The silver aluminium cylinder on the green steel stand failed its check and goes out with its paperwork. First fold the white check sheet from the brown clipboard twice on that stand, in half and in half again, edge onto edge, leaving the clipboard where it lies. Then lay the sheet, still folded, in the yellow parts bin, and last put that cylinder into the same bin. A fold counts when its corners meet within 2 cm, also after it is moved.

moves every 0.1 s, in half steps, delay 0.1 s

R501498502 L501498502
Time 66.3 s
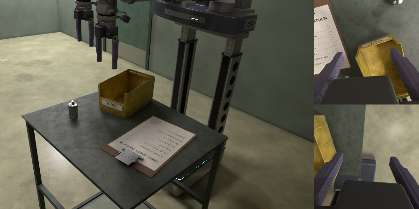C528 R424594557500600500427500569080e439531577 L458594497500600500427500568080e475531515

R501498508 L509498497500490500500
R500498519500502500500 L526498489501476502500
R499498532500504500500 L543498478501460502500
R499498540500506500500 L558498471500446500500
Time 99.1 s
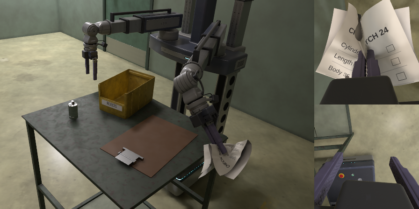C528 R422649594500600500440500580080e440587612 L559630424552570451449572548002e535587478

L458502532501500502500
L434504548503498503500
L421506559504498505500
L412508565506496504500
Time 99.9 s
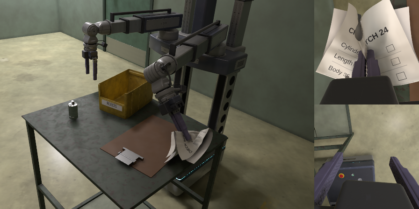C528 R422649594500600500440500580080e440587612 L531633444550574456444567549002e514587492

L416514563507496508500
L417518565510496511500
L423524563514496516500
L440536557521496524500
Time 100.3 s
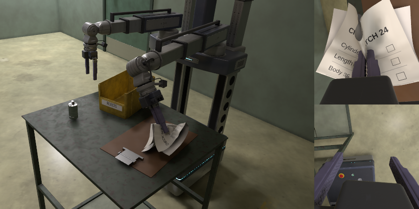C528 R422649594500600500440500580080e440587612 L514637457545580461439560552002e501587501

L456542551526494531500
L480542541528496537500
L495536535530496538500
L509528531530498538500
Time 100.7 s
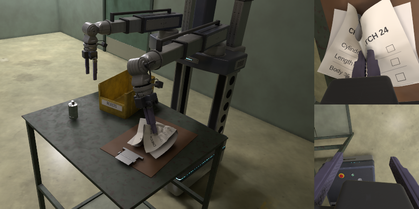C528 R422649594500600500440500580080e440587612 L506645467527594478426535558002e501587502

L515518531528500537500
L518508528524500532500
L515502520519500523540
L508498512511500513540
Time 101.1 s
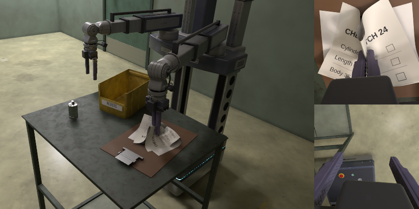C528 R422649594500600500440500580080e440587612 L509649473503600497421505561002e517587498

L504498505504500505540
L501498502500500500540
L500498500500500500540
L500498500500500500540
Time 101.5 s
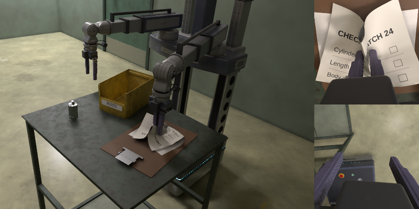C528 R422649594500600500440500580080e440587612 L510649474500600500421500561014e521587496

L500498500500500500540
L500498500500500500540
L501498502500500500540
L501498502500500500534
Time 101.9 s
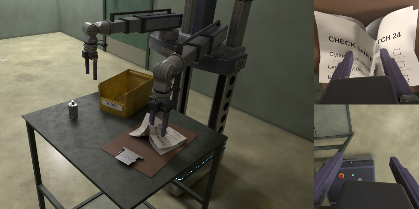C528 R422649594500600500440500580080e440587612 L510649473500600500421500561050e521587496

hold
hold
hold
hold
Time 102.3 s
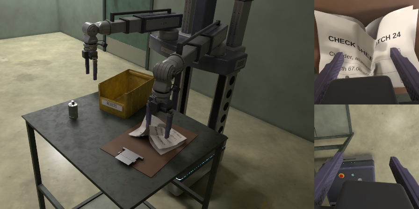C528 R422649594500600500440500580080e440587612 L510649474500600500421500561080e521587496

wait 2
R500492500 L500492500
R500480500e500482500 L500480500e500482500
R501464502e500466500 L501464502e500466500
R501456502e500458500 L501454502e501458502
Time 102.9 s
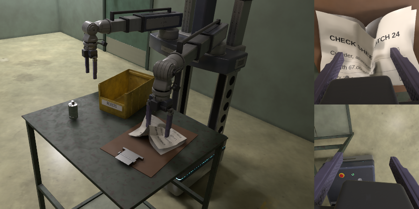C528 R422647594500600500440500580080e440585612 L510647473500600500421500561080e521585496

R501458502e500462500 L501458502e500462500
R500474500e500476500 L500474500e500476500
hold
hold
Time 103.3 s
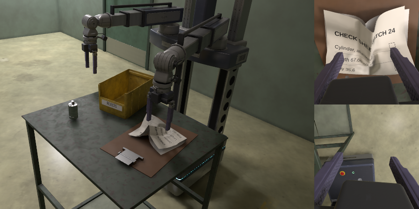C528 R422640594500600500440500580080e440578612 L510640474500600500421500561080e521578496

hold
R501498502
hold
L503498503
L508498510
L515498520
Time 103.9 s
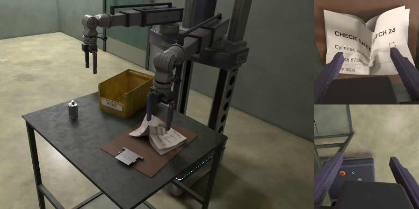C528 R422641594500600500440500580080e440578612 L510641474500600500421500561080e521578496

L523498530
L528498537
L525498534
L519498525
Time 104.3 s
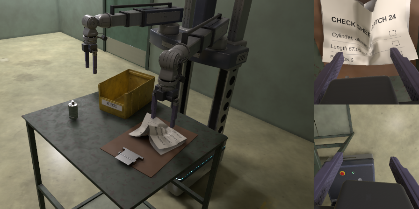C528 R422641594500600500440500580080e440578612 L515641480500600500421500561080e525578502

hold
L504498505
hold
hold
L500498500499498498500
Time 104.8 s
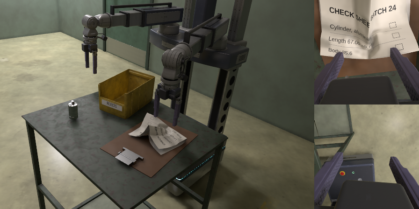C528 R422641594500600500440500580080e440578612 L517641482500600500421500561080e527578505

L503498503499496498500
L508498506500494500500
L513498506500494500500
L513498506500494500500
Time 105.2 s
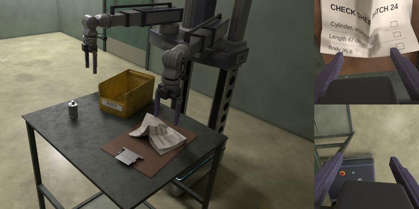C528 R422641594500600500440500580080e440578612 L518641483500600500419500559080e528578506

L508498506
hold
hold
hold
R500502500 L500502500
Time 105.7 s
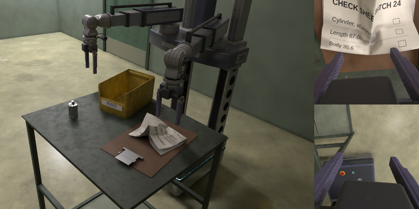C528 R422641594500600500440500580080e440578612 L519641483500600500418500557080e529578506

R500516500e500518500 L500516500e500518500
R501534502e500534500 L500534500e500534500
R501546502e500546500 L501546502e500546500
R501550502e500548500 L501548502e500548500
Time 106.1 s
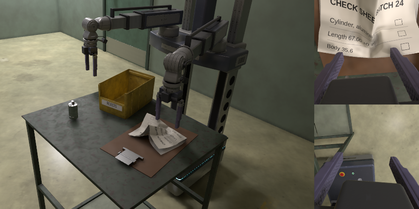C528 R422645594500600500440500580080e440581612 L519645483500600500418500557080e529581506

R500542500e500544500 L501542502e500544500
R500528500e500530500 L500528500e499530498
hold
hold
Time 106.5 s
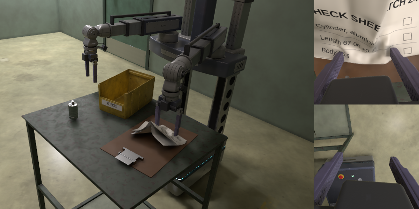C528 R422653594500600500440500580080e440590612 L519653483500600500418500557080e529590506

hold
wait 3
R501500502 L500500500
R501502502 L500502500
R500504500 L501504502
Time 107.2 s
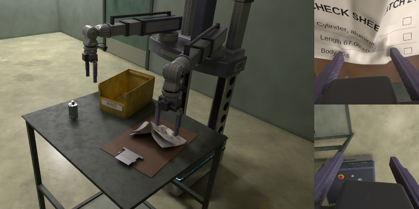C528 R422653594500600500440500580080e440590612 L519653483500600500418500557080e529590506

R500506500 L501504502
L500504500
R500496500 L500496500
hold
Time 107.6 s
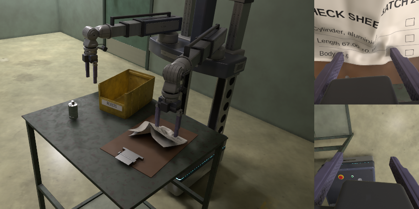C528 R422654594500600500440500580080e440592612 L519654484500600500418500557080e529592506

R500496500
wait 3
L501500502
R501500502
hold
R500500500 L500500500
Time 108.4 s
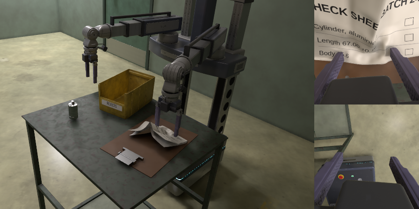C528 R422654594500600500440500580080e440591612 L519654484500600500418500557080e529591507

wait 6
R501500502 L500500500
hold
hold
hold
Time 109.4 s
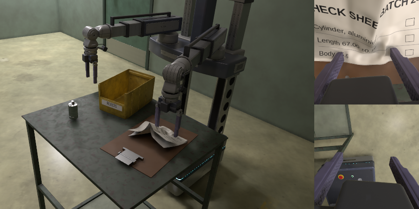C528 R422654594500600500440500580080e440591612 L519654484500600500418500557080e529591506

L500498500500500500478
hold
hold
hold
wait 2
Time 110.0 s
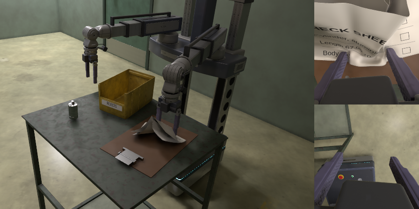C528 R422654594500600500440500580080e440591612 L519654483500600500418500557063e529591506

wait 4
L501498502500500500490
hold
hold
hold
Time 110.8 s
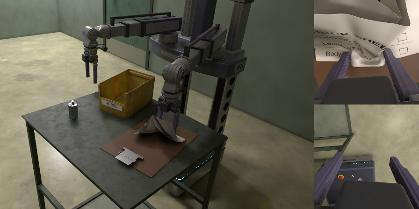C528 R422654594500600500440500580080e440591612 L519654484500600500418500557058e529591506

hold
L500498500500500500495
hold
hold
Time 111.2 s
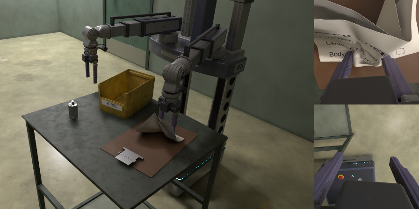C528 R422654594500600500440500580080e440591612 L519654483500600500418500557046e529591507

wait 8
R500494500 L500494500
R500482500e500484500 L500482500e500484500
R500466500e500468500 L500466500e500468500
R501458502e500460500 L501458502e500460500
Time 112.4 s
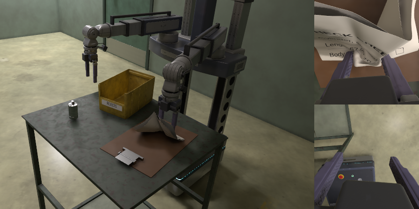C528 R422652594500600500440500580080e440590612 L519652483500600500418500557046e529590506

R501462502e500464500 L501462502e500464500
R501478502e500480500 L501478502e500480500
hold
hold
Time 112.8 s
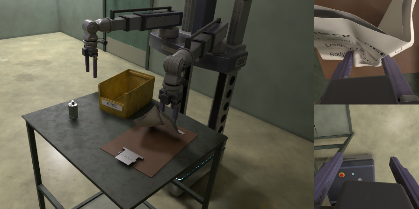C528 R422646594500600500440500580080e440583612 L519646484500600500418500557046e529583506

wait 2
R500498500 L500498500500500500490
L500498500500500500490
L500498500500500500490
L501498502500500500490
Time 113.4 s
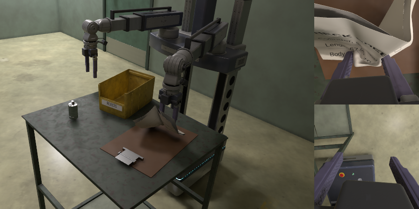C528 R422646594500600500440500580080e440584612 L519646483500600500418500557045e529584506

L501498502500500500490
L501498502500500500490
L500498500500500500490
L500498500500500500490
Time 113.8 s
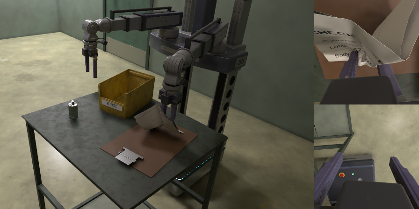C528 R422646594500600500440500580080e440584612 L519646484500600500418500557028e529584506

L500498500500500500490
L501498502500500500490
L501498502500500500491
L500498500500500500493
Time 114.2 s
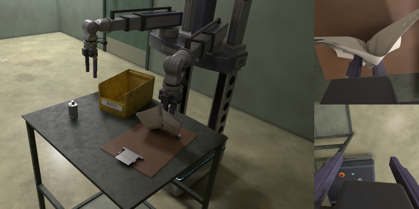C528 R422646594500600500440500580080e440584612 L519646483500600500418500557014e529584506

L500498500500500500495
hold
hold
hold
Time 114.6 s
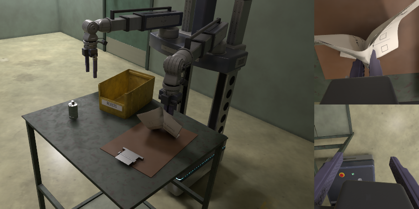C528 R422646594500600500440500580080e440584612 L519646483500600500418500557006e529584506

hold
L501498502498500501490
hold
L500498500500500500500
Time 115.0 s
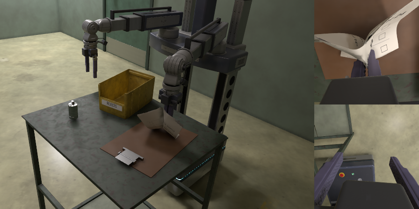C528 R422646594500600500440500580080e440584612 L519646483500600500418500557003e529584506

L500498500
hold
hold
L515496488493502492500
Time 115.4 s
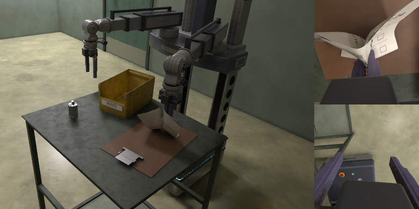C528 R422646594500600500440500580080e440584612 L519646483500600500418500557002e529584506

L531496472487504481500
L546490456479508471500
L557482444473510465500
L563472438470510462500
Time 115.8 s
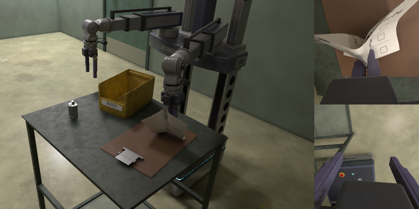C528 R422646594500600500440500580080e440584612 L526645477515598489422518560002e528584506

L564462440470510462500
L567456436470510464500
L569454436472508468500
L570458433476506474500
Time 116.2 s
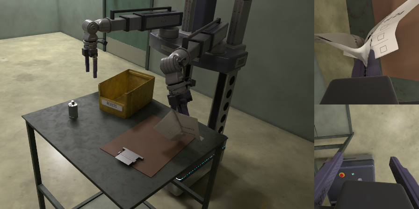C528 R422646594500600500440500580080e440584612 L540638463537587468435549557002e527584507

L572464433481506481500
L574474432487504488500
L576482431493502492500
L575490429
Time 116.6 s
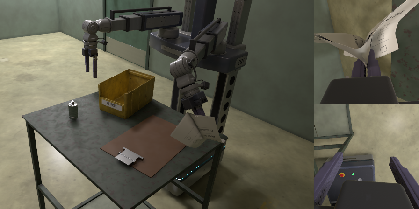C528 R422646594500600500440500580080e440584612 L554632449546577457443563553002e534584501

L574494432
L560496443
L546496456
L526496478
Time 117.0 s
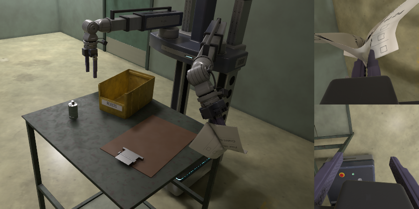C528 R422646594500600500440500580080e440584612 L568632436547577456444564553002e545584489

L511496494
hold
hold
hold
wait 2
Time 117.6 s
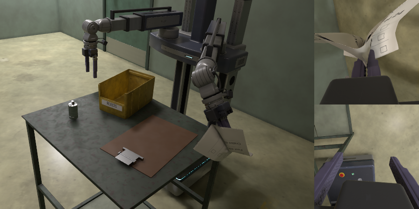C528 R422646594500600500440500580080e440584612 L571632434547577456444564553002e548584486

L498496501
hold
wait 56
R501504502e500506500 L501504502e501506502
R501520502e500522500 L501518502e501522502
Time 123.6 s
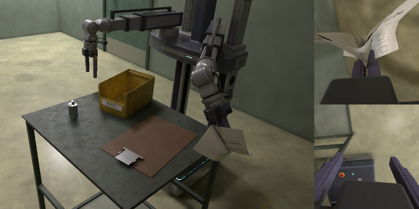C528 R422646594500600500440500580080e440584612 L570632434547577456444564553002e547584486

R500536500e500536500 L500534500e500536500
R500546500e500544500 L500544500e500544500
R500542500e500544500 L500540500e499544503
R501530502e500532500 L501528502e499532503
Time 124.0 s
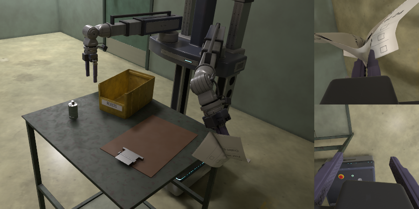C528 R422654594500600500440500580080e440590612 L570640434547577456444564553002e548590486

hold
hold
hold
hold
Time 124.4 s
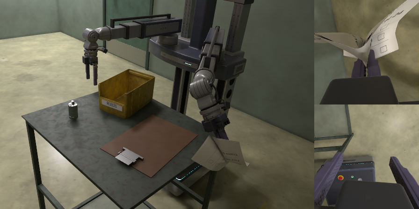C528 R422657594500600500440500580080e440594612 L570642434547577456444564553002e548594486

L495508504504500505500
L491522510511500513500
L484534516520500521500
L476538523523502524500
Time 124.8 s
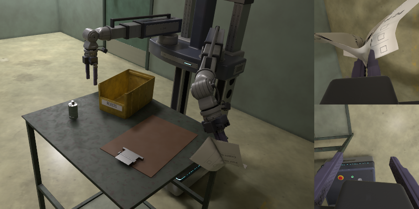C528 R422657594500600500440500580080e440594612 L569645435542582460440558556002e549594485

L468528530518502521500
L461516539511500513500
L458506542506500504500
L456500543503500501500
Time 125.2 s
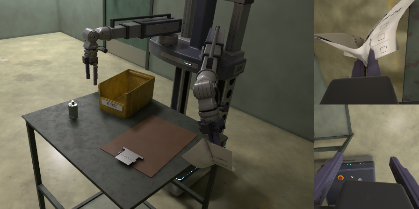C528 R422657594500600500440500580080e440594612 L562651442531590470434543562002e550594484

L456498543
L456498543
L456498543
L456498543
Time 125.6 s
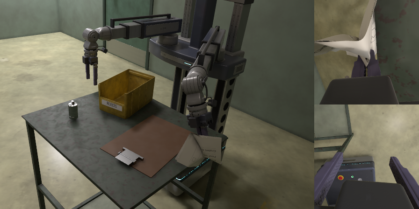C528 R422657594500600500440500580080e440594612 L553651450531590471434543562002e542594492

L454500544
L454500544
L456500543
L458500542
